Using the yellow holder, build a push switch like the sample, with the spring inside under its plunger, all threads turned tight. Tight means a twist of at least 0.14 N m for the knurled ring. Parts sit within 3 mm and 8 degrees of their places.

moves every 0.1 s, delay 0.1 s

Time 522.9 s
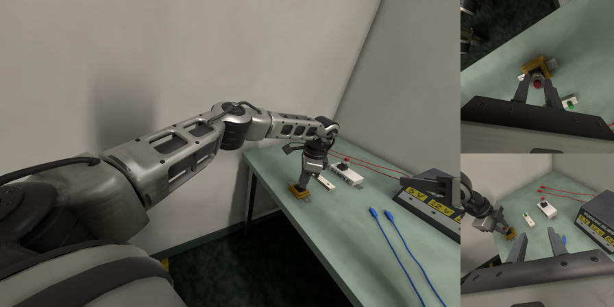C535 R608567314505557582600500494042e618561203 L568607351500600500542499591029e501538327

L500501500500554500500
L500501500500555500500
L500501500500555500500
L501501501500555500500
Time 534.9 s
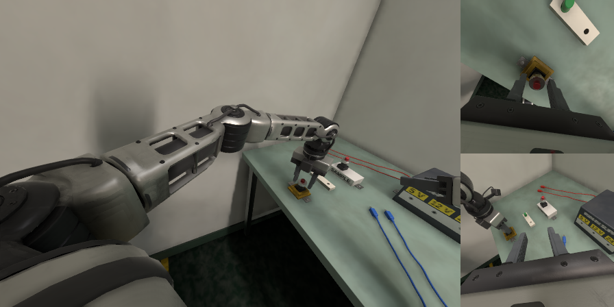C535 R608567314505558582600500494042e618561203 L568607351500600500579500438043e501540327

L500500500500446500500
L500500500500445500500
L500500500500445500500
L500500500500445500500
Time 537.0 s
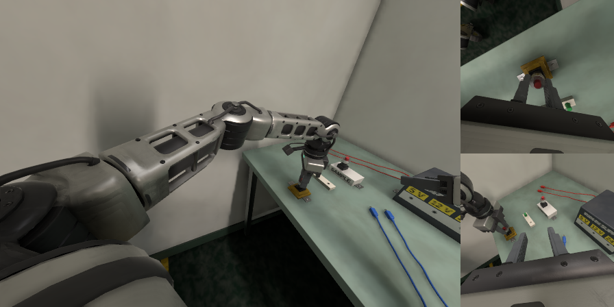C535 R608567314505557582600500494042e618561203 L568606350500600500529500596029e501538327

L500501500500553500500
L500501500500554500500
L500501500500554500500
L501501500500554500500
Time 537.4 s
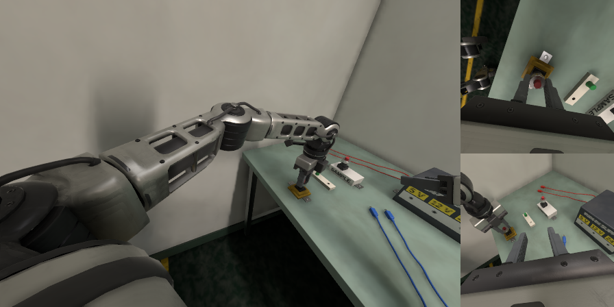C535 R608567314505557582600500494042e618561203 L568607350500600500586500551029e501539327

L501501501500554500500
L501501501500554500500
L501501501500554500500
L501501500500554499500
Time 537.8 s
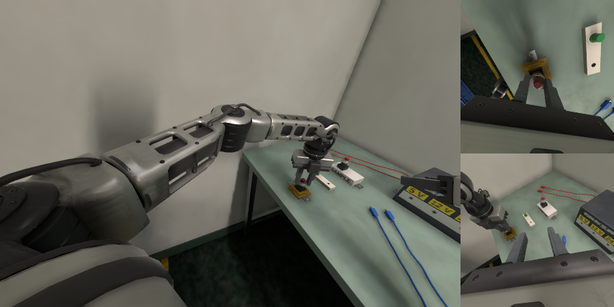C535 R608567314505557582600500494042e618561203 L568607351499600500596500472029e501540327

L501501500500554499500
L501501500500554499500
L501501500500554500500
L501501500500554500500
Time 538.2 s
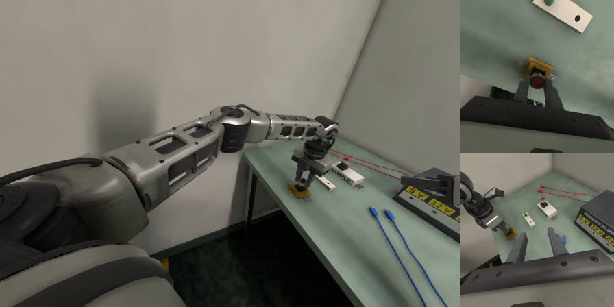C535 R608567314505557582600500494042e618561203 L568607350500600500546500411029e501540327

L501501500500554500500
L501501500500554499500
L501501500500554499500
L501501500500554500500
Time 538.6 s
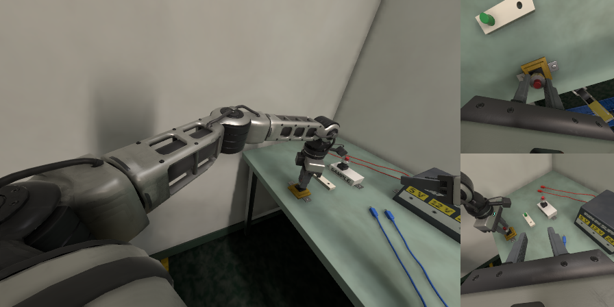C535 R608567314505557582600500494042e618561203 L568607351500600500467500406029e501541327

L501501500500554500500
L501501500500554500500
L501501500500554500500
L501501500500553500500
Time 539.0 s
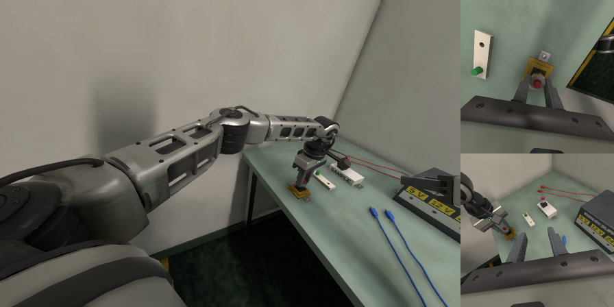C535 R608567314505557582600500494042e618561203 L568607351500600500409500459029e500541327

L501501500500546500500
L501501500500539500500
L501501499499534500500
L501501500499531500500
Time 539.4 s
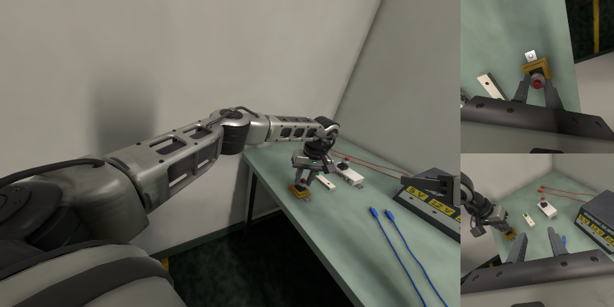C535 R608567314505557582600500494042e618561203 L568607351499600501404499527029e501542327

L501501500500527499500
L501501500500523499500
L501501499500515500500
hold
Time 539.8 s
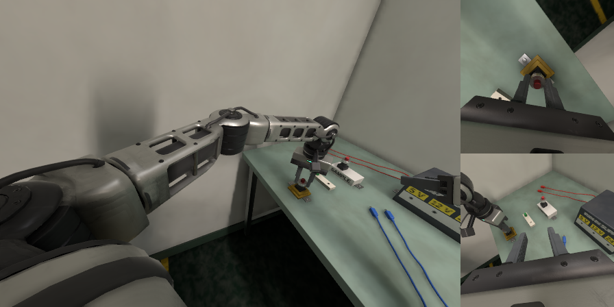C535 R608567314505557582600500494042e618561203 L568607351500600500422500562029e500542327

hold
L500501499500501500517
L500499499
L500490501
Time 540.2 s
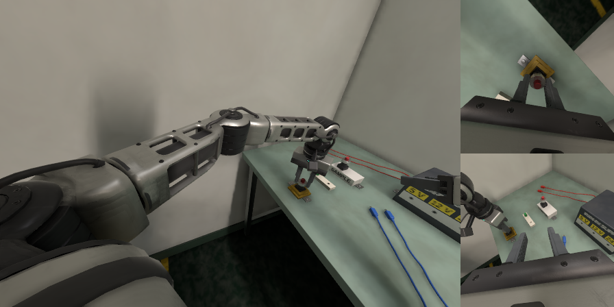C535 R608567314505558582600500494042e618561203 L568607350500600501425499566044e501542327

L500479501500500499500
L498471500501500495500
L495468499503500490500
L493469498505499486500e460481520
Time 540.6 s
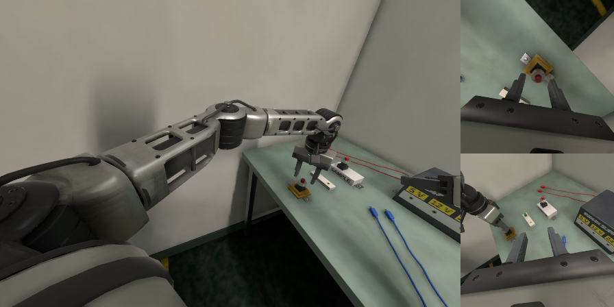C535 R608567314505557582600500494042e618561203 L568599350503600501425501566046e497538329

L493472498506499484500e458483517
L494475498505500485500
L495479497504501487500
L496484498503500490500
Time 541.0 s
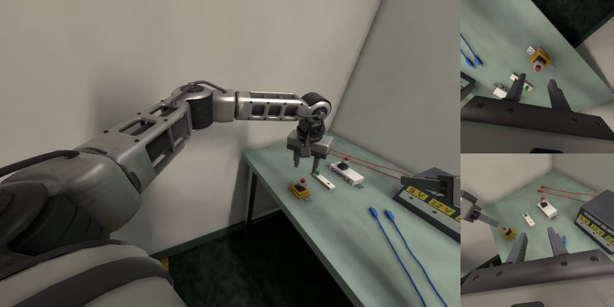C535 R608567314505557582600500494042e618561203 L565587350525596510426512566046e480531336

L497489499502500493500
L498494499
hold
hold
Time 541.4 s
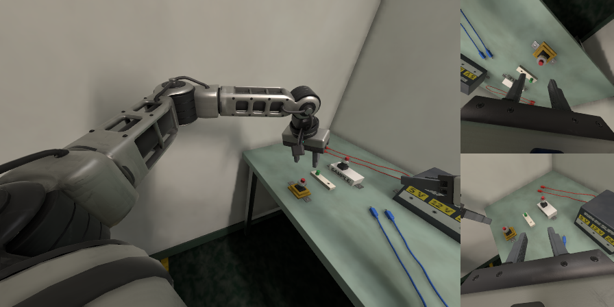C535 R608566314505557582600500494042e618561203 L563581349535593513428518567046e472530338

hold
hold
hold
hold
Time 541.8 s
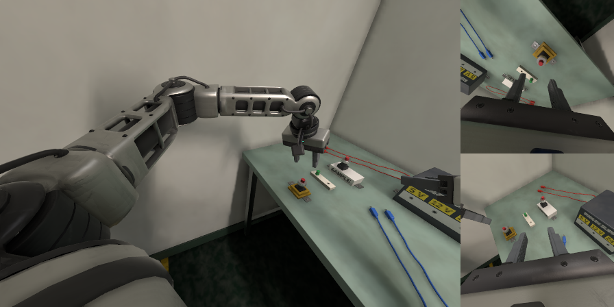C535 R608566314505558582600500494042e618561203 L563581349535593513428518567046e472530338

hold
hold
hold
hold
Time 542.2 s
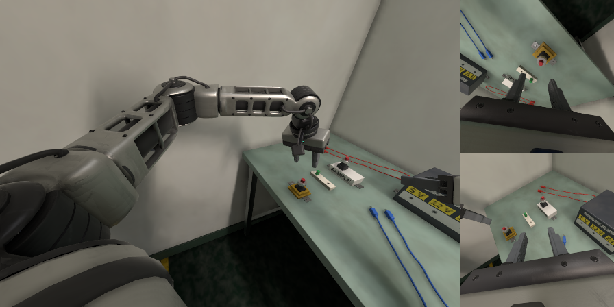C535 R608566314505557582600500494042e618561203 L563581349535593513428518567046e472530338

done
